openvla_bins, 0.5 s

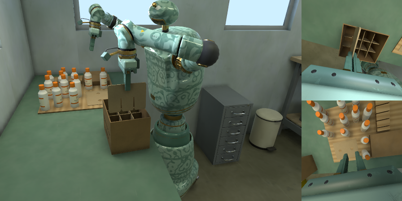R -357 -314 1378, -23 93 30, -32 -37 87, 22. L -93 -53 904, -4 90 43, -32 -42 85, 2. Base. Camera 617, 4 -90 -43

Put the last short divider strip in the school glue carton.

129 126 132 129 104 143 51 128 128 128 128 128 128 0 128 128 128
